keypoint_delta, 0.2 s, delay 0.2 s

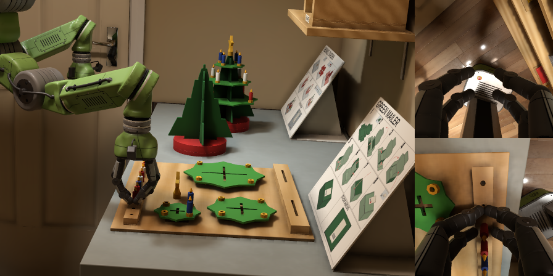R -131 531 1438, 0 100 0, -100 0 0, 0, tips 18 -7 147, 18 8 146, -18 18 146, -18 -17 146. L -385 514 2202, -1 100 0, 79 0 -61, 26, tips 18 21 146, 18 -21 147, -18 -21 147, -18 21 147. Base. Camera 578, 1 26 97, 100 -6 0

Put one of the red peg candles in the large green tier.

R500496500505500500496500500t500503499i500497500m500495501r500505501 L500500500503500497496500503t500499500i500500500m500500500r500500500 B500500500
